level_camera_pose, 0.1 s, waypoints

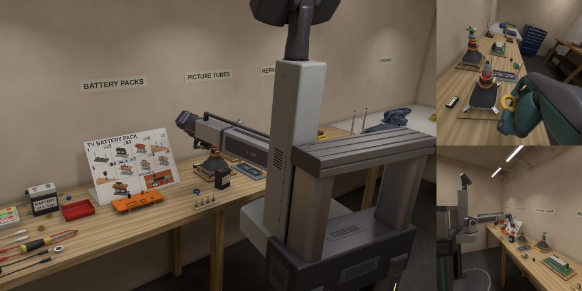R -60 607 1551, -11 93 36, 96 1 27, 12, tips 17 26 104, 17 72 105, 7 32 70, -8 29 64, -17 31 57. Base. Camera 1603, 1 35 94, 100 -2 0
R485652638489593536596501527012t500500500i500500500m500500500r500500500l500500500 B500500500

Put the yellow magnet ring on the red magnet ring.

R495647653495593537599501512000t500506498i501495498m500500499r499500499l501500501
